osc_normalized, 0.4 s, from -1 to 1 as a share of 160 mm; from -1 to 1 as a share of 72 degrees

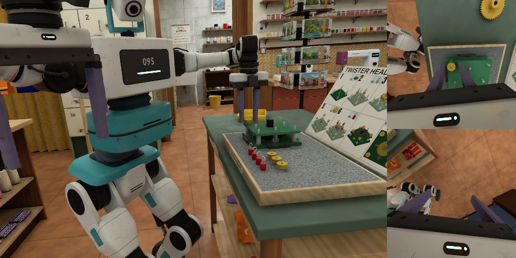R 330 -386 219, 0 0 -100, 0 -100 0, 128. L 353 281 104, 0 0 -100, 70 71 0, 42. Base. Camera 707 -564 333, -56 78 -28, 82 57 -6

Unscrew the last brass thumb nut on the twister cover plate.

[0.000, 0.000, 0.000, 0.000, 0.000, 0.000, -1.00, -0.001, -0.001, -0.021, 0.000, 0.001, -0.012, 0.97, 0.000, 0.000, 0.000]
